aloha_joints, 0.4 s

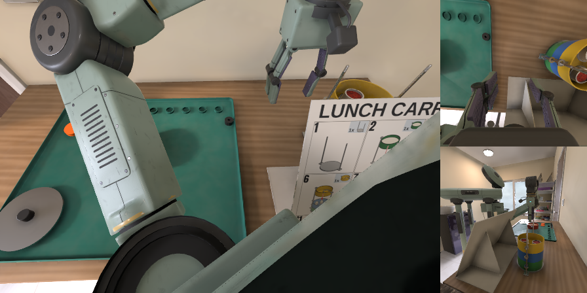R joints 0 113 56 109 55 111 85, 397 -321 199, 0 -1 -100, -46 -89 0, 62. Torso joints 618. Base. Head -33 55. Camera 216 -39 437, 48 -31 -82, -54 -84 0
[-0.005, 1.974, 0.974, 1.902, 0.962, 1.937, 1.476, 0.52, 0.618, 0.000, 0.000, 0.000, -0.576, 0.958]

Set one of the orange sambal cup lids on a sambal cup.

[-0.294, 1.910, 0.994, 2.017, 0.987, 1.898, 1.536, 0.52, 0.619, 0.000, 0.000, 0.000, -0.576, 0.958]
